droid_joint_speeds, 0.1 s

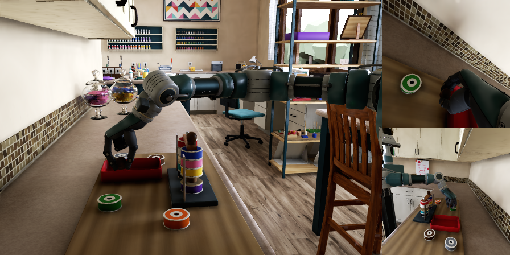R joints 90 19 -88 68 -118 66 -131, 720 -8 88, 0 0 -100, 100 9 0, 13, tips 15 32 124, 24 60 125, 7 60 125, -10 43 56, -22 42 51. Torso joints 685. Base. Camera 373 745 366, 21 -95 -22, -98 -21 0

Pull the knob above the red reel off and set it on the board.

[-0.19, -0.32, -0.09, -0.52, -0.14, -0.19, 0.13, 1.00, 0.000, 0.000, 0.000, 0.000, 0.000, 0.000, 0.000, 0.000, 0.000, 0.000, 0.000, 0.000, 0.000, 0.000, 0.000, 0.001, 0.000, 0.000, 0.00]
